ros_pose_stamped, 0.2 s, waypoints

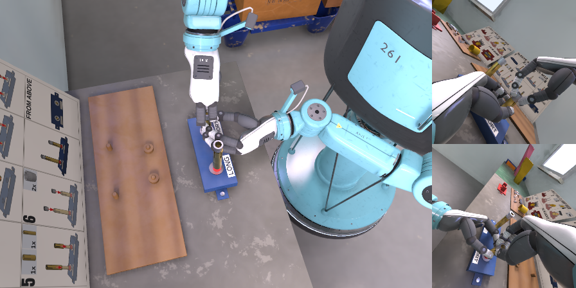R 459 -219 98, -1 0 -100, 73 69 0, 7, tips 15 37 123, 24 58 125, 6 60 124. L 459 -212 62, 43 -90 0, -90 -43 0, 12, tips 15 -33 124, 21 -60 125, 4 -60 125. Base. Camera 722 67 720, -32 -32 -89, -74 68 3
right_pose: {position: {x: 0.4589, y: -0.2194, z: 0.0978}, orientation: {x: -0.396, y: -0.918, z: 0.000, w: 0.003}}
right_gripper: {position: 0.0067}
right_thumb: {thumb_x: 0.0146, thumb_y: 0.0371, thumb_z: 0.1234}
right_index: {index_x: 0.0242, index_y: 0.0576, index_z: 0.1246}
right_middle: {middle_x: 0.0055, middle_y: 0.0601, middle_z: 0.1244}
left_pose: {position: {x: 0.4593, y: -0.2122, z: 0.0624}, orientation: {x: 0.598, y: -0.380, z: 0.597, w: 0.376}}
left_gripper: {position: 0.0124}
left_thumb: {thumb_x: 0.0153, thumb_y: -0.0328, thumb_z: 0.1241}
left_index: {index_x: 0.0212, index_y: -0.0600, index_z: 0.1252}
left_middle: {middle_x: 0.0045, middle_y: -0.0603, middle_z: 0.1253}
base: {forward: 0.0000, left: 0.0000, turn_left: 0.000}

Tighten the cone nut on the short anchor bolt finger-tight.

right_pose: {position: {x: 0.4599, y: -0.2199, z: 0.0979}, orientation: {x: -0.438, y: -0.899, z: 0.003, w: 0.004}}
right_gripper: {position: 0.0000}
right_thumb: {thumb_x: 0.0215, thumb_y: 0.0600, thumb_z: 0.1135}
right_index: {index_x: 0.0215, index_y: 0.0466, index_z: 0.1202}
right_middle: {middle_x: 0.0056, middle_y: 0.0480, middle_z: 0.1194}
left_pose: {position: {x: 0.4583, y: -0.2120, z: 0.0622}, orientation: {x: 0.598, y: -0.374, z: 0.600, w: 0.378}}
left_gripper: {position: 0.0000}
left_thumb: {thumb_x: 0.0153, thumb_y: -0.0407, thumb_z: 0.1221}
left_index: {index_x: 0.0209, index_y: -0.0541, index_z: 0.1235}
left_middle: {middle_x: 0.0048, middle_y: -0.0555, middle_z: 0.1229}
base: {forward: 0.0000, left: -0.0002, turn_left: 0.000}
